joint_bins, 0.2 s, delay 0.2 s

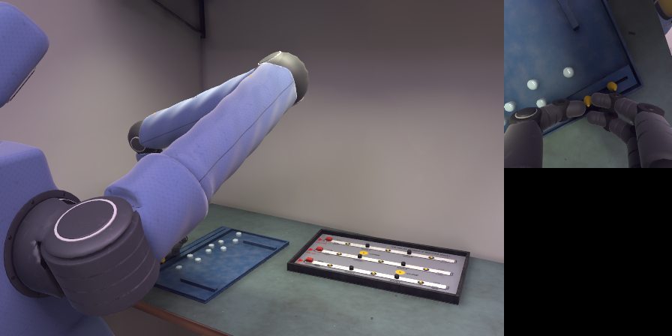R joints 112 9 -111 108 -67 15 49, 646 112 26, 0 -1 -100, -75 66 -1, 4, tips 0 -15 159, 15 14 161, -15 9 159. Torso joints 539. Base. Camera -411 -719 635, 86 44 -26, 44 -90 -3

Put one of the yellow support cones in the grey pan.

130 129 130 129 126 131 127 0 128 129 127 128 127 128 128 128 128 128 128 128 128
